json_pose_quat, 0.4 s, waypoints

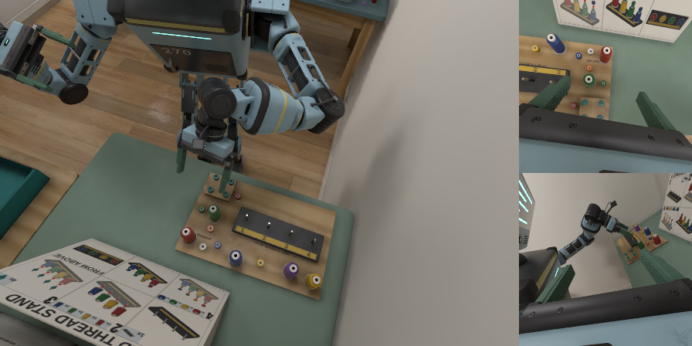R 381 -245 315, 26 96 -11, 89 -28 -36, 110. L 572 119 179, 48 -18 -86, -35 -94 0, 110. Base. Camera 860 259 778, -47 1 -88, -9 99 6
{"right": {"position": [0.381, -0.245, 0.315], "rotation": [0.498, -0.664, -0.334, -0.446], "gripper": 0.110}, "left": {"position": [0.572, 0.119, 0.179], "rotation": [0.048, 0.949, -0.169, 0.263], "gripper": 0.110}, "base": [0.000, 0.000, 0.000]}

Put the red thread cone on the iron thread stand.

{"left": {"position": [0.598, 0.112, 0.168], "rotation": [0.049, 0.948, -0.173, 0.263], "gripper": 0.070}}
